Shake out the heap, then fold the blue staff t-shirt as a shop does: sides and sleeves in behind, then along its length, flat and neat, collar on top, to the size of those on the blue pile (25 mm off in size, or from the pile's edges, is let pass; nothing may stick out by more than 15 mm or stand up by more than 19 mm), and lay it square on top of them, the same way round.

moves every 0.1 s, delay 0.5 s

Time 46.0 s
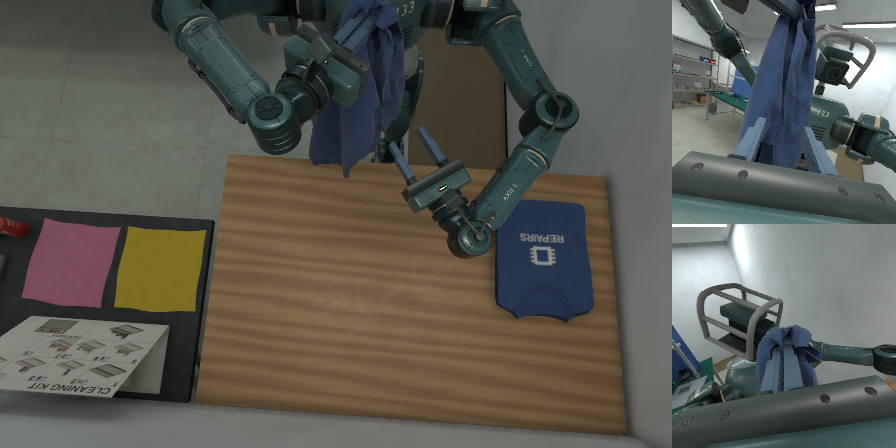C577 R514626356558509581581500441003e441638372 L533671331450492586587500550050e604682344

hold
hold
hold
hold
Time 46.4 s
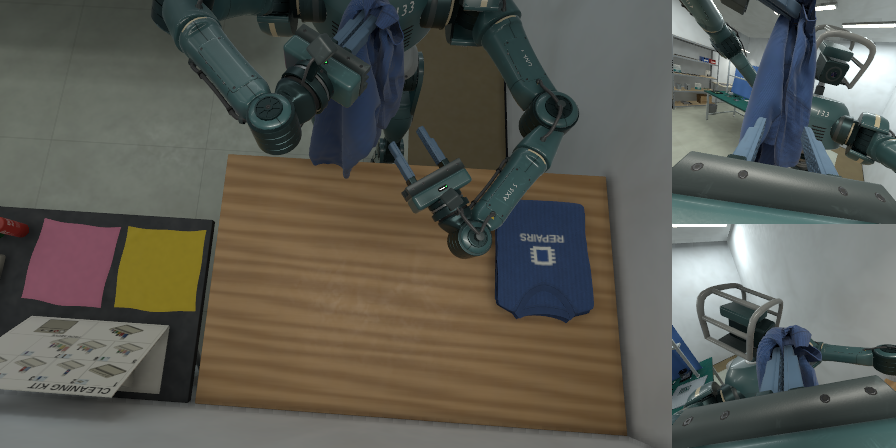C577 R514626356558509581581500441003e441638372 L533671331450492586587500550050e604682344

hold
hold
hold
hold
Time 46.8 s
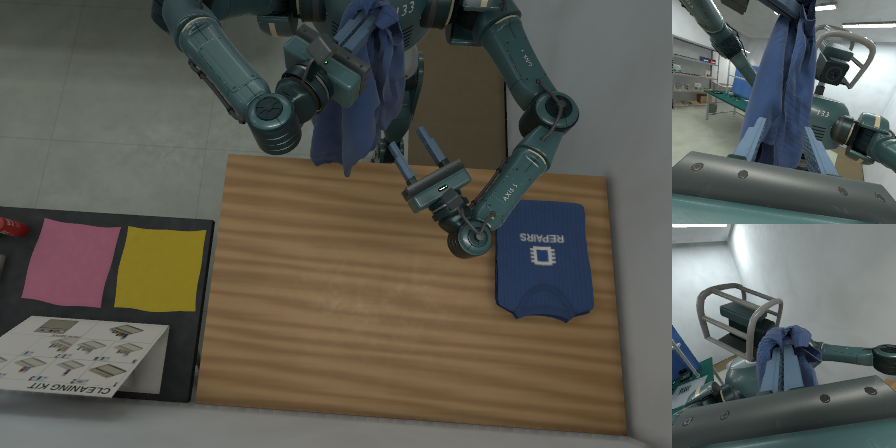C577 R514626356558509581581500441003e441638372 L533671331450492586587500550050e604682344

hold
L499498503500501500480
L497495506500503500500
L495492510500504500500
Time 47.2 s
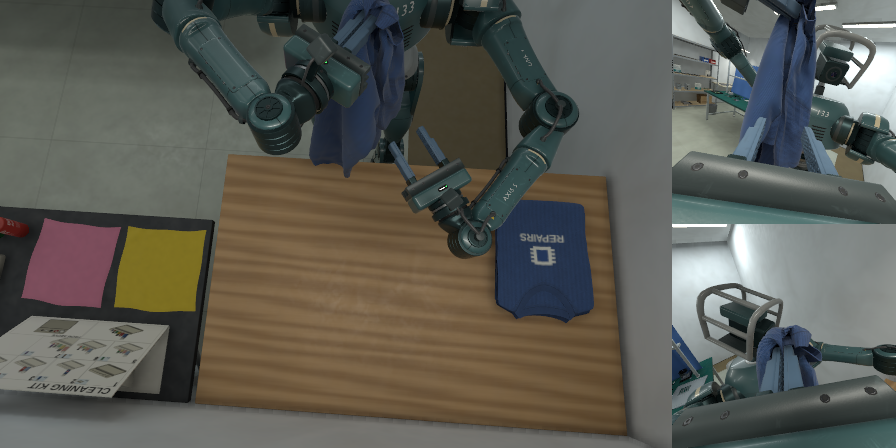C577 R514626356558509581581500441003e441638372 L533671331450492586587500550050e604682344

L493491513500504500500
L493490514501505500500
L493489514501505500500
L493489514500505500500
L494489514500505500500
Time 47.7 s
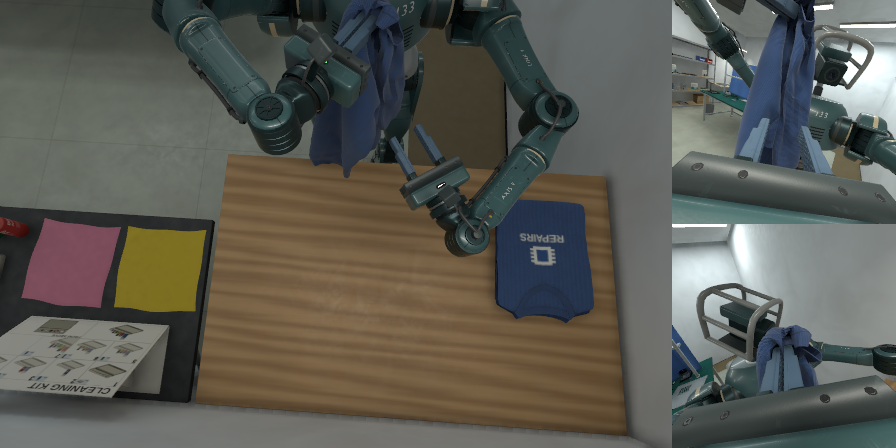C577 R514626356558509581581500441003e441638372 L532670333452492588588500548037e604682344

L494489514500505500500
L494490513500505500500
L495492510500504500500
L496494507500503500500
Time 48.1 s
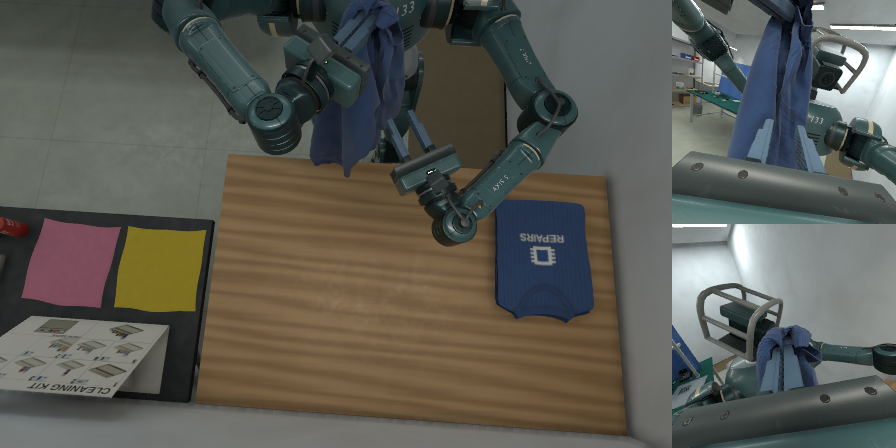C577 R514626356558509581581500441003e441638372 L529666339459491591591500541030e602680344

L498497504
hold
hold
hold
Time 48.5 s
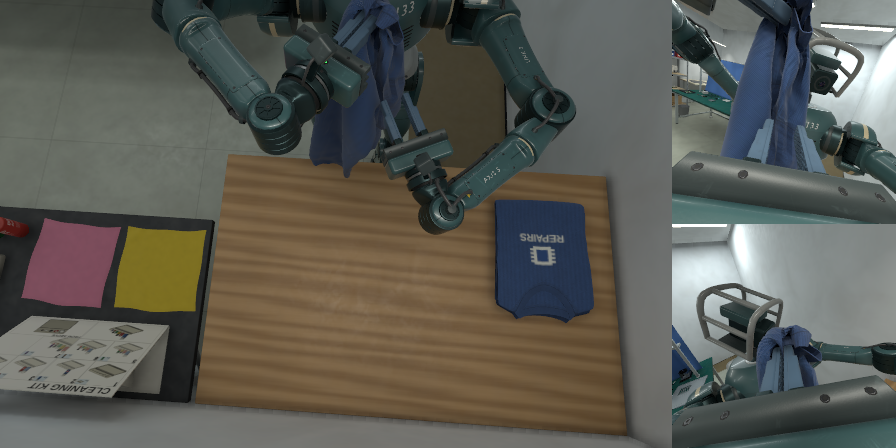C577 R514626356558509581581500441003e441638372 L526661345466491594594500534030e600678344

L500500500
L499499502
L498499505
L497499508
L496499511
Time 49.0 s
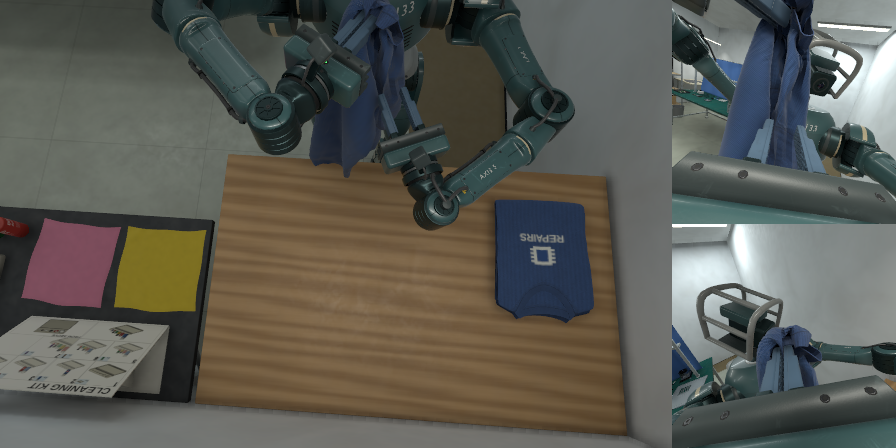C577 R514626356558509581581500441003e441638372 L525660346468491594595500532030e599677343

L495498514
L494498515e504495502
L494499513
L496499509
L498499506500500501500
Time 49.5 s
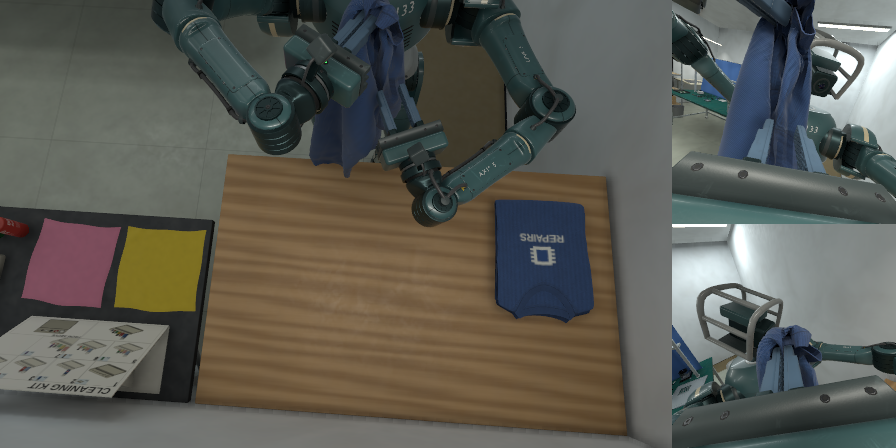C577 R514626356558509581581500441003e441638372 L525660348468491594595500533030e600677344

hold
hold
hold
hold
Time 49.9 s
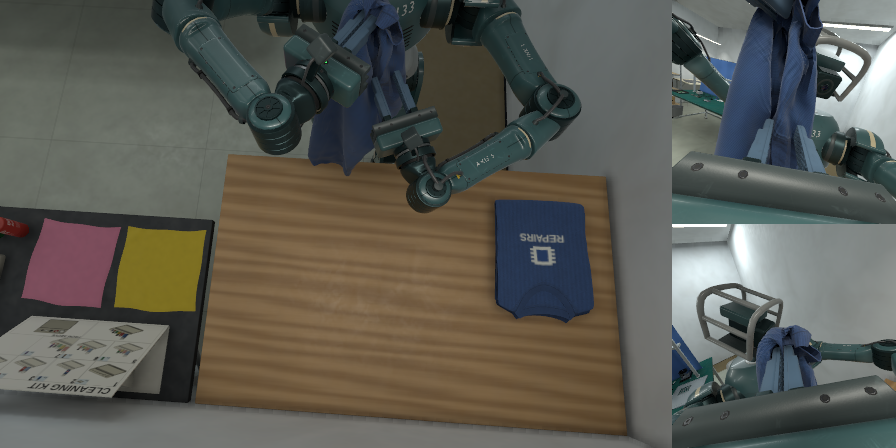C577 R514626356558509581581500441003e441638372 L522659354468491594595500532030e602675344

hold
hold
hold
hold
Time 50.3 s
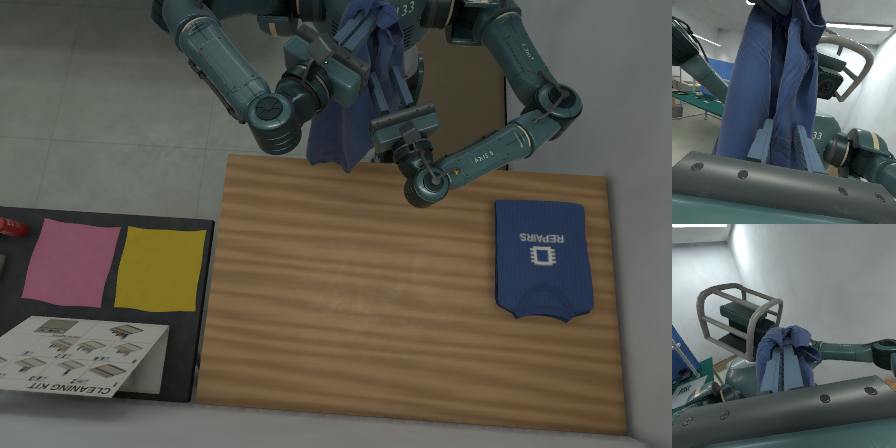C577 R514626356558509581581500441003e441638372 L522659356468491594595501532030e602675344

hold
hold
hold
hold
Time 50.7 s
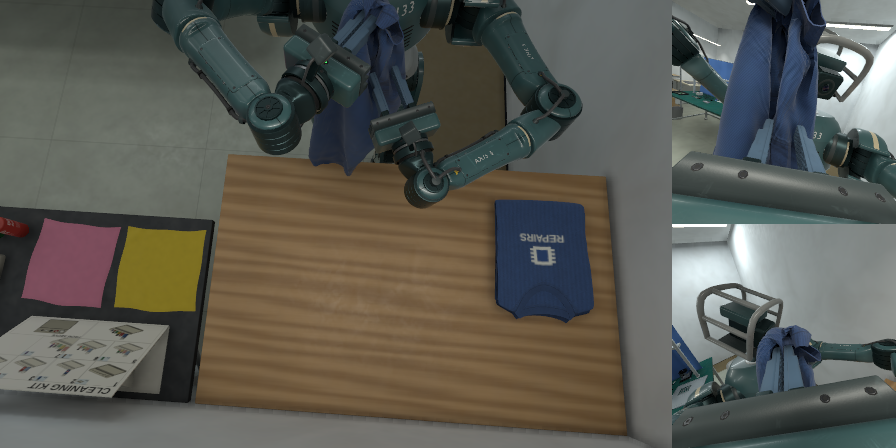C577 R514626356558509581581500441003e441638372 L522659356468491594595501532030e602675344

hold
hold
hold
hold
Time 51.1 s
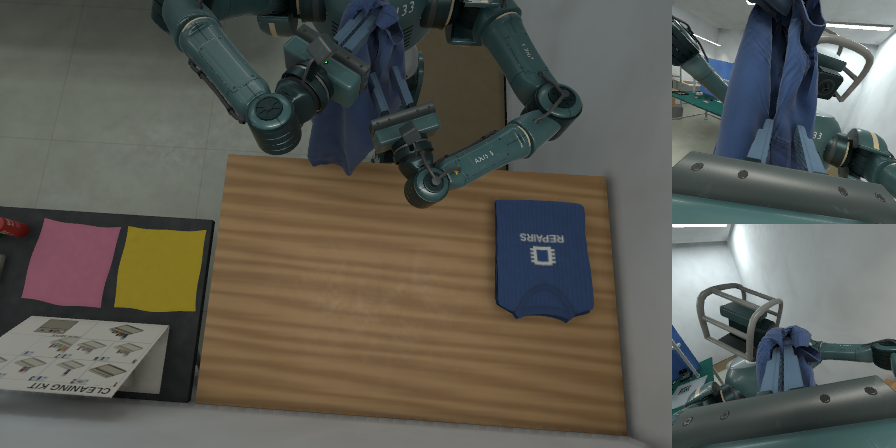C577 R514626356558509581581500441003e441638372 L522659356468491594595501532030e602675344

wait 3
L502502492500500499510
L505505484500499499500
L507510476499498500500
L509514474499498500500
L509517481499498499500
